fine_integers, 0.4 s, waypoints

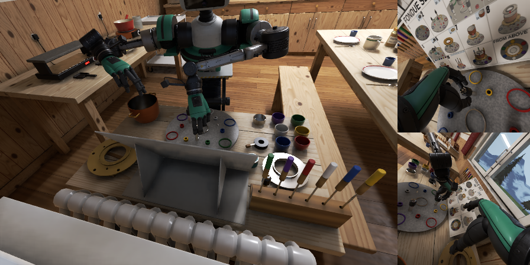R 545 -250 945, 14 21 -97, 55 79 25, 96, tips 15 -12 123, 23 106 124, 6 106 125, -10 40 67, -21 39 60. L 578 -25 791, -8 -4 -100, -94 -33 9, 30, tips 15 -24 124, 24 -69 125, 6 -69 125, -10 -40 66, -22 -39 59. Base. Camera 1123 77 1261, -73 -12 -67, -10 99 -7
54468,-25028,94482,9124,29080,3775,9600,1507,-1225,12300,2329,10556,12428,616,10630,12534,-1002,4021,6652,-2104,3867,5990,57768,-2456,79063,25009,-17630,-590,2998,1524,-2435,12387,2409,-6950,12499,590,-6917,12510,-1026,-4033,6574,-2150,-3900,5908,0,0,0

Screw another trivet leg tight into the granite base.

54487,-25030,94435,9118,29064,3813,9600,1492,-1200,12307,2312,10562,12425,593,10631,12533,-1009,4041,6639,-2073,3860,5996,57741,-2434,78878,28401,-6298,-588,2980,1540,-2444,12389,2408,-6956,12497,599,-6952,12510,-1029,-4034,6591,-2127,-3914,5842,0,0,0
